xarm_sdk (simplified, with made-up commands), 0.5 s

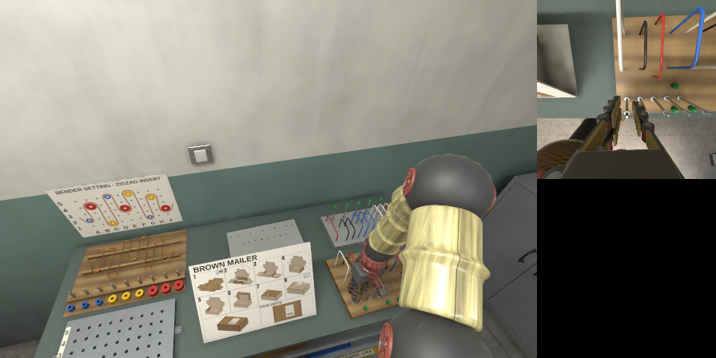R 382 -252 968, -1 0 -100, 0 -100 -1, 22. Base. Camera 58 166 1898, 72 -19 -67, -25 -97 0
arm.set_servo_cartesian([381.6, -252.4, 967.8, -179.7, 0.7, 0.2])
arm.set_gripper_position(143)
base.move(0.0, 0.0, 0.0)

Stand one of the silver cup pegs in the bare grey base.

arm.set_servo_cartesian([381.3, -252.3, 954.6, -179.8, 0.5, 0.2])
arm.set_gripper_position(1)
base.move(0.0, -0.1, 0.0)
